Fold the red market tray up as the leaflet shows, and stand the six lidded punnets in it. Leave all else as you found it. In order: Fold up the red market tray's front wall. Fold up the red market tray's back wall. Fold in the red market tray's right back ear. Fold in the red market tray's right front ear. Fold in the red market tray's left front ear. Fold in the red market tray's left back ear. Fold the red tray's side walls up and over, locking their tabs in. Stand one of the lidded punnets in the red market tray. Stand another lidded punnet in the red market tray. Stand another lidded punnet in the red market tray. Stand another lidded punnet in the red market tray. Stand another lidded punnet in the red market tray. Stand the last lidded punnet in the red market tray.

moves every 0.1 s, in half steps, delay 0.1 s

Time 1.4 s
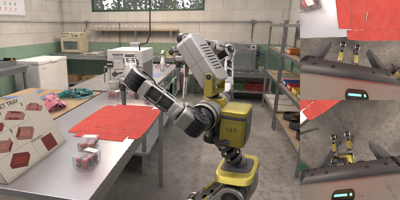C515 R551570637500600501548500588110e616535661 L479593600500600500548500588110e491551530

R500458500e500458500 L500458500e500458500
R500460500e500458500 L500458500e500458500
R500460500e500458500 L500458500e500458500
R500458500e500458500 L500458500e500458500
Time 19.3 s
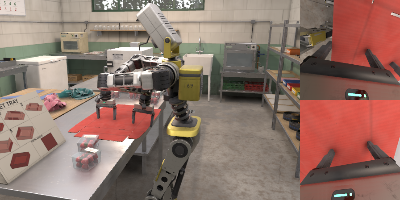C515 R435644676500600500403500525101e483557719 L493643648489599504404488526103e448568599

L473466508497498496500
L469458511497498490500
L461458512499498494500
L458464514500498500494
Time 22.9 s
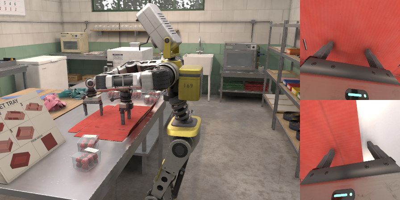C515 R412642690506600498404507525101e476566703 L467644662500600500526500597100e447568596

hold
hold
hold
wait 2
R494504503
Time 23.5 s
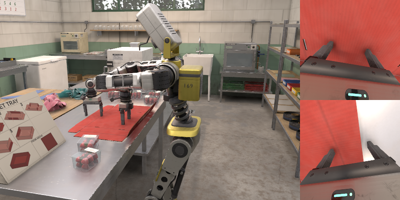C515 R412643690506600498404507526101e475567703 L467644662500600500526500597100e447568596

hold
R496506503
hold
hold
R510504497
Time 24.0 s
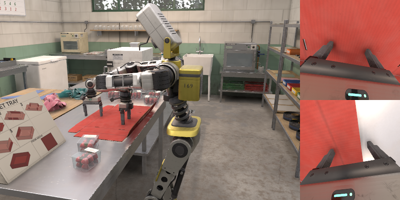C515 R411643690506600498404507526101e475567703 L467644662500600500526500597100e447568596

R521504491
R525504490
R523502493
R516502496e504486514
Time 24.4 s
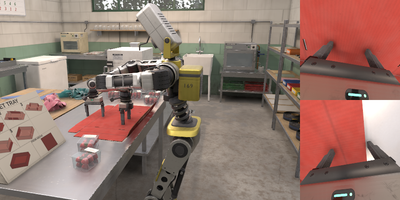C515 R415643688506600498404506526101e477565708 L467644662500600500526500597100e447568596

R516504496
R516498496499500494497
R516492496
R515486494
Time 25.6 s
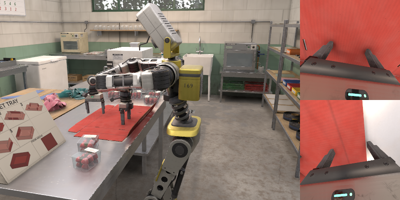C515 R415640688507600498404507526100e477564707 L467644662500600500526500597100e447568596

R496520503
R506512499
R516506496
R516498498
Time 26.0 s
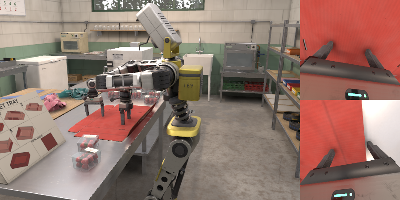C515 R415643688507600498404507526100e477565707 L467644662501600500526500597100e447568596

R514494498e504482514
R514488498 L492530499
R516480498
R520476497
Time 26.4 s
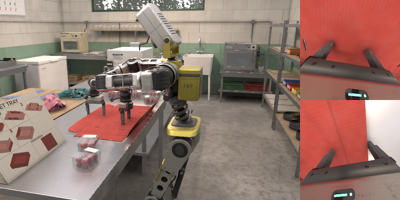C515 R416641688505600499404505526102e478562710 L467644662501600500526500597100e447568596

R524472497
R531472493
R535474493499500494494
R541478492
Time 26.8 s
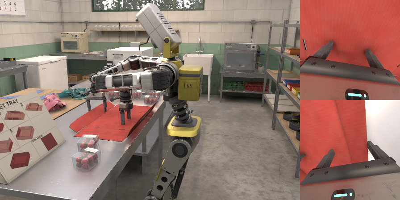C515 R419634687504600499403504526102e480557714 L467644662501600500526500597100e447568596

R547484491499500492481
R545494491e515482520
R541508492499500492477e512486514
R533510493
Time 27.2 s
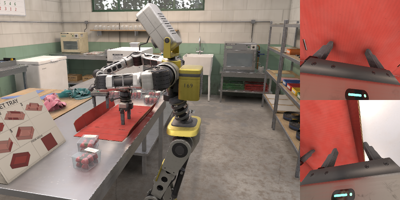C515 R426628685504600499404504526079e484552719 L467644662500600500526500597100e447568596

R527514494497500494481
R526516496
R524518497499500496494
R524522497
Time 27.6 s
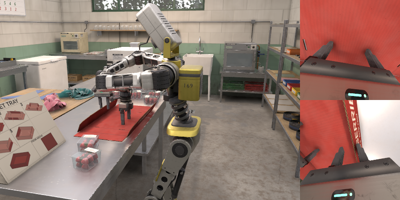C515 R433630683505600498404506526033e486551722 L467644662501600500526500597100e447568596

R520518495
R506492499500500500500
R489460508500502502500
R478446529500510502500
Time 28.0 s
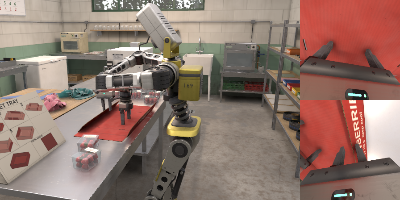C515 R435629683504600498404505526033e487549724 L467644662501600500526500597100e447568596

R474452556502524502491
R471470589502540502500e521484521
R470490614502554502493e524496525
R470500626500560502500e520506523
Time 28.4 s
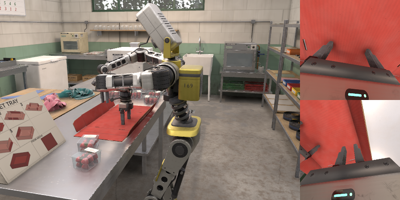C515 R430620697502600499412502547016e491546728 L467644662500600500526500597100e447568596

R472504627500560500493e512512516
R472502627502560500500e507516509
R474502625502560502492e498516502
R472502623502560502500
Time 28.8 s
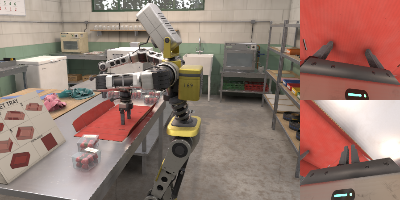C515 R425620721501600499437502578009e493548730 L467644662500600500526500597100e447568596

R472502615502556502500
R481504580500538500500
R490504542500520500500
R492504515
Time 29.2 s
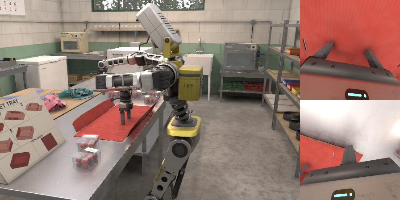C515 R421619743500600499471501596000e489554727 L467644662501600500526500597100e447568596

hold
hold
hold
hold
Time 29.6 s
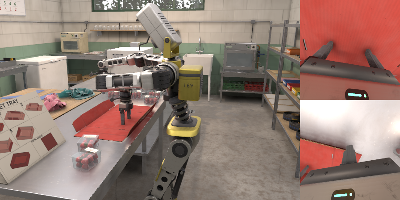C515 R420619745500600499474501597000e488555726 L467644662500600500526500597100e447568596

R496504503
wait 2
R503542504500502500500
R511576504
R533576501
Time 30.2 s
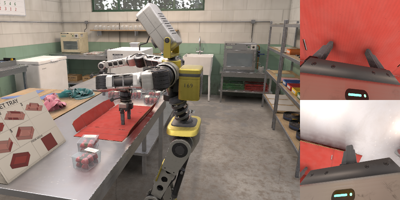C515 R422627745500600500475500597000e489558727 L467644662500600500526500597100e447568596

R553550492e554488553 Le502512500
R570526480e567468559
R573512463
R565506444
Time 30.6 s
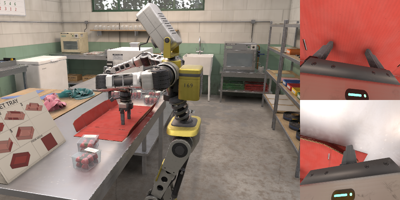C515 R433633742499600500475499597000e499555736 L467644662501600500526500597100e447568596

R552506430498500498500
R530508417
R512510413e491488493
R492508416e469490480
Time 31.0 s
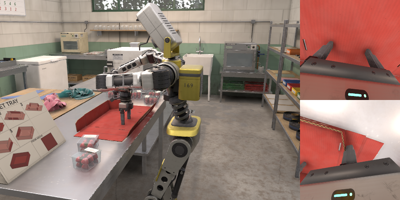C515 R444633728499600500476500597000e509551742 L467644662500600500526500597100e447568596

R479506426e462494475
R471504440
R471498456
R493470483
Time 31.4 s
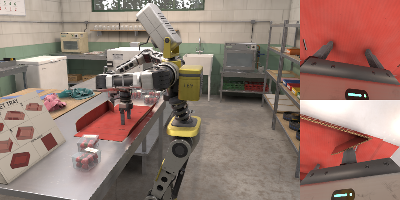C515 R440633713499600500475500597000e502549738 L467644662500600500526500597100e447568596

R521440507
R542422522500502498500
R554426524499504494500e561464528
R580450521496510488500e567474529
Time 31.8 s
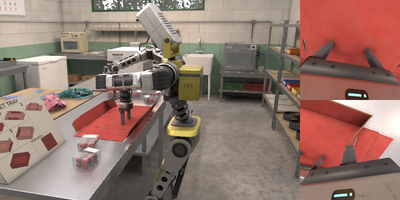C515 R447618714500600500476500597000e510542741 L467644662500600500526500597100e447568596

R607480515495518480500e576496533
R623502512494524475500e578524535
R627512510496528470500
R629516509497528468500
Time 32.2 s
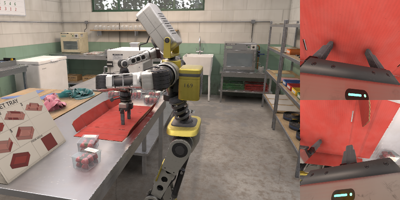C515 R469615716513599496490506599000e523543747 L467644662501600500526500597100e447568596

R631516509497526468500e584540520
R631514509500526470500
R629514509501526467500
R626518508503526467500
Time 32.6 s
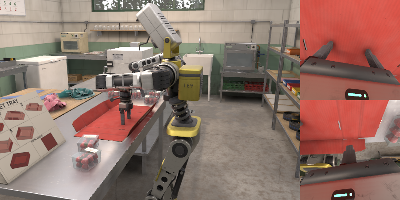C515 R498618718533594491511506599000e541551752 L467644662500600500526500597100e447568596

R618526505502524471500
R593546503501516480500
R561566499502508488500
R511564504504502499500
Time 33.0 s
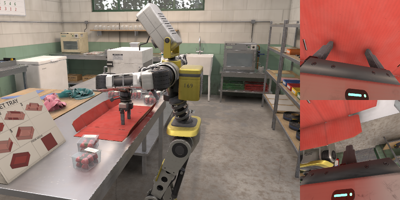C515 R521625718547587486526501596000e559559751 L467644662500600500526500597100e447568596

R467548511504500512500
R431526512505500523500
R408512507509500531500
R396512491509500535500
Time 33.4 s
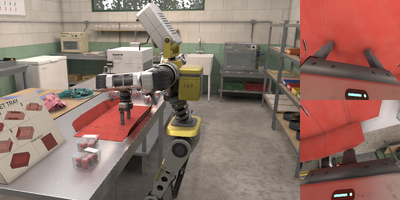C515 R511632721534594491527499596000e555558751 L467644662500600500525500597100e447568596

R404516464507500531500
R421510443505500523500
R438508432502500516500
R455506430501500510500
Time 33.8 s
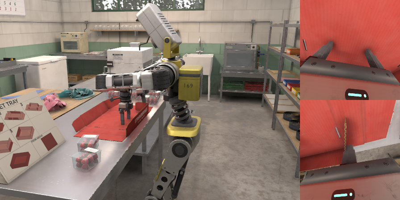C515 R495633712517598495527500596000e544556752 L467644662500600500525500597100e447568596

R472502431
R489500437498500500500
R499496452
R492470487500500500500 L496528499
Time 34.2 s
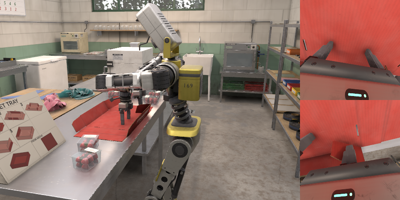C515 R491633697514599496527500596000e528555750 L467644662500600500525500597100e447568596

R479442521501500504500 L496522499
R471428537501500508500 L496504499
R464430533501500508522 L497480494500500500487
R439454513501500510500 L501448482
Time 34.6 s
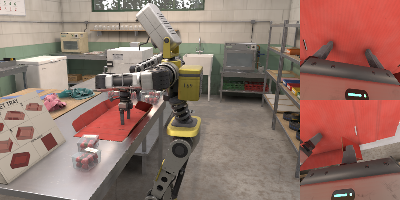C515 R486621702510599497527500596000e532552751 L466643662500600500526500597100e447568596

R417482488504500512540 L507424467500500500473
R407512471503500510527 L508420456500502500500
R410536465503500510536 L511422448500502498482
R435560471503500508500 L518432433497502492500
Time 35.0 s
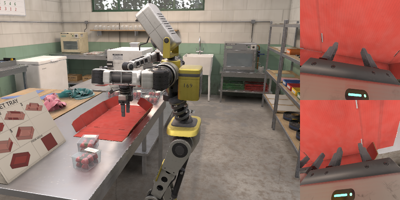C515 R466620698502600499527500596078e517550746 L468625653501600500526500596054e443557586

R465576481501500506521e453522481 L526444417496500484482
R486586490e470528486 L536470400492500475500
R497584494 L544494386489500465482e498514401
R499568496 L549506382488500459500
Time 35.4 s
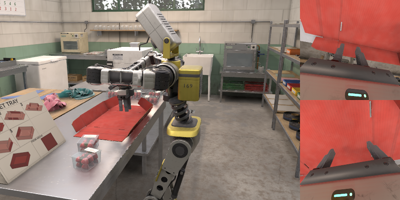C515 R462635695500600500527500596099e510553743 L474618635514599496527500596021e442554573

R500548498 L549508382488500459483
R502540500 L551510379488500459500
R502534502 L546506388488500461500
R500526500 L528504429492500475500
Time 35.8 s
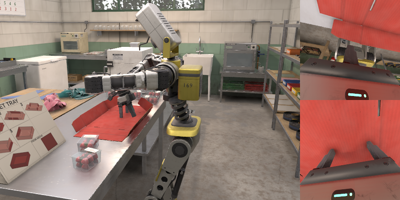C515 R461643695500600500527500596099e507558742 L485619610541590489526499596000e445560549

L509504476
hold
R502526502
hold
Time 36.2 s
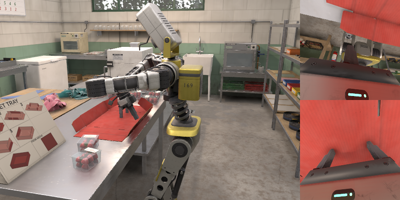C515 R461644695499600500527500596099e507558741 L488619604548587487526499596000e448562540

hold
L496502503
hold
L496502503
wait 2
L512536498
L522568497e499528510
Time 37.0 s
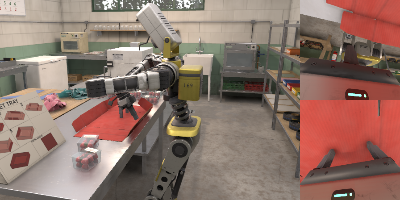C515 R461644695499600500527500596099e507558741 L487619604548587487526500596000e448563541

L498568502501500506500e499524508
L464548513504500514500
L435526528507500523500
L414514545509500533500
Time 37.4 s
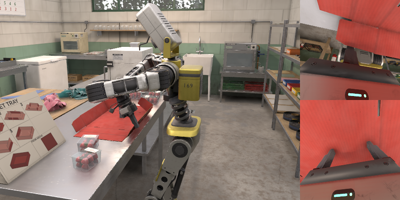C515 R461644695499600500527500596099e507558742 L488632604545588488527500596000e448568542

L409516568509498537500
R502526500 L431516583509500533500
L461508591508500525500
L481506594505500518500
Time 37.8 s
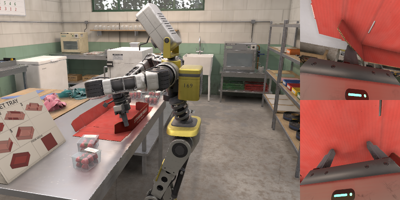C515 R461644695499600500527500596099e507558742 L470633618520598494527500596000e443565555

L500504583e488498585
L513500573
L523496557
L520488542
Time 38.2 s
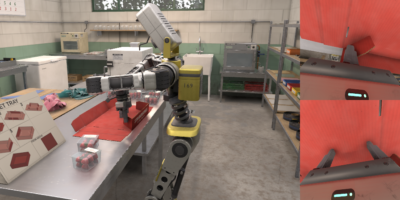C515 R461644695499600500527500596099e507558741 L472633635514599495527501596000e442565571

L494460515502500502500
L464430491503500506500
L444418480503500508500
L432426480503500508500
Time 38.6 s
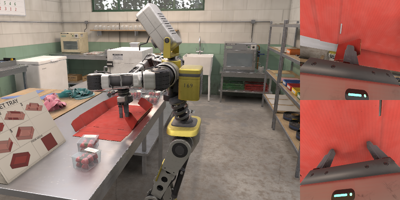C515 R461644695499600500527500596099e507558741 L470625637512599497527500596000e441561571

L407456487501500506500
L384488493501500504500
L370506497501500504500
L368512497501500504500
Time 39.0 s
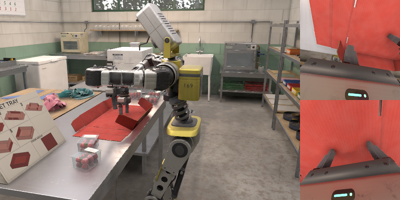C515 R461644695499600500527500596099e507558742 L448614633507600498527500596000e442556562

L370514497501500504500
L370516497501500506500
L368516499501500506500
L370514499501500506500
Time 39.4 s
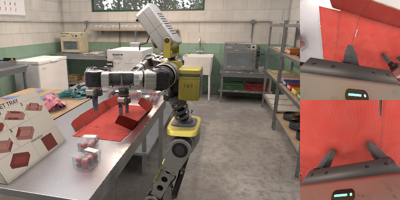C515 R461644695499600500527500596099e507558741 L420617632504600499526500596000e442558566

L381514499
L391514500501500504500
L411532501501500506500
L437560501
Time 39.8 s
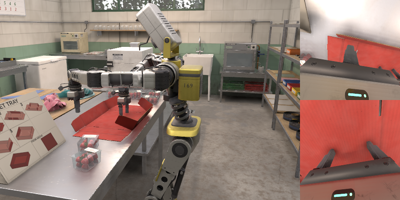C515 R461644695499600500527500596099e507558741 L399619631502600500526500596000e442559575

L477574497
L521564491
L557542488
L580522492e496494428
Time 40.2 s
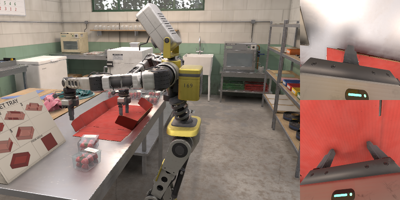C515 R461644695500600500527500596099e507558741 L393631630500600500526500596000e442566578

L588510507
L586504524
L577506545
L564506563
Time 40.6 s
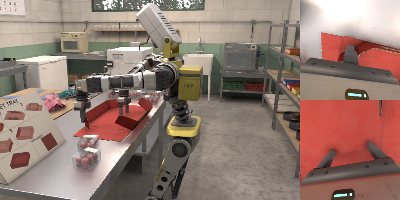C515 R461644695499600500527500596099e507558741 L413633631500600500526500597000e442564567

L549504572
L531502574
L512502571
L499502563
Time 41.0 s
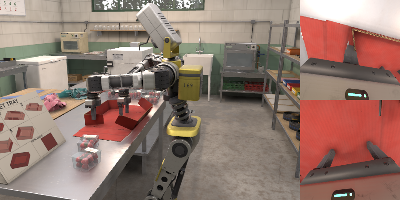C515 R461644695499600500527500596099e507558741 L422633644500600500526500597000e442565576

L498488539
R502524502 L508462503
R502520502 L515442476
R502510502 L515436467
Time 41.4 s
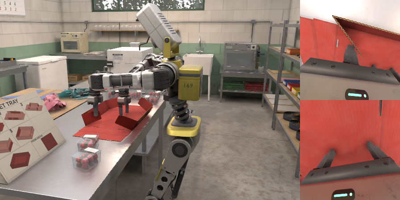C515 R461644695499600500527500596099e507558741 L423629652500600500526500596000e443564583

R503488504498500498490 L519440461
R503454510 L519448449
R505418521498500502464 L518464431
R511402535 L514488415
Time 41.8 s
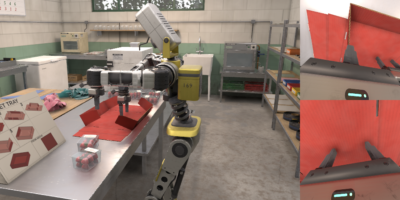C515 R462637696500600500527500596074e511555744 L428615641500600500526500596000e441555568

R516410556500500500475 L509506408
R521428578 L508514406
R527454599500500498490 L508514406
R533482612e586504520 L508514406
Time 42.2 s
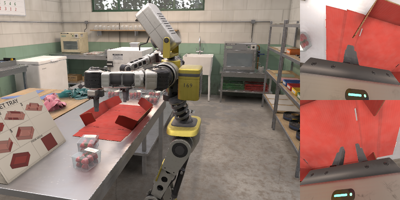C515 R465620707499600499527501596034e523551748 L430616624500600500526500596000e443556553

R534500620502500500491e581510514 L508514406e536496414
R534508622 L508514406e540500415
R534510622502500500493 L507522412e542508425
R532510621 L507540424
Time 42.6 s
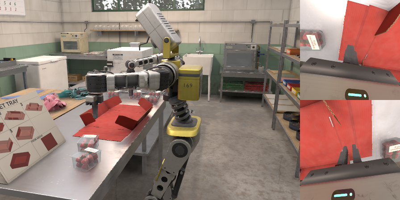C515 R472619733500600499527501596015e541553752 L432618603500600500526500596000e451556534

R528524607500498500494 L504556447
R525550585 L502568473
R516576556502500500500 L501576490
R506592525 L500576498
